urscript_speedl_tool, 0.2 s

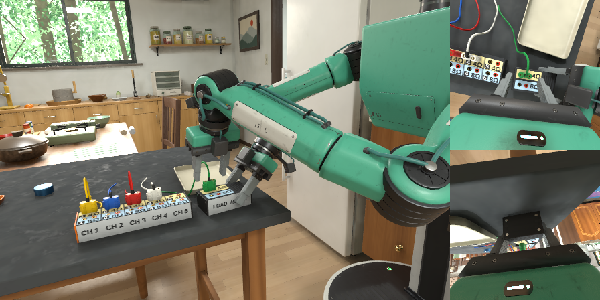R 4 297 682, -62 72 -31, 44 -1 -90, 65. L -47 232 664, -14 94 31, 90 0 43, 56. Camera 321, -1 26 97, 100 5 0

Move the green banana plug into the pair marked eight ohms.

speedl(in_tool([0.002, 0.000, 0.010, 0.00, 0.06, 0.00]), a=5) # right
rq_move(128) # right
speedl(in_tool([0.002, 0.001, 0.032, 0.04, -0.03, -0.03]), a=5) # left
rq_move(126) # left
